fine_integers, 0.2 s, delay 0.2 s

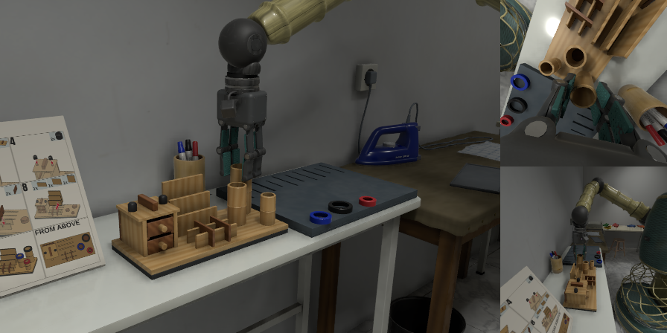R 654 107 110, 1 -1 -100, 99 14 1, 38. Camera 21 766 377, 65 -71 -28, -73 -68 2
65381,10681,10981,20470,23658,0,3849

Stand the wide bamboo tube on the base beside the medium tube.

65372,10529,10762,20495,23686,39,2915
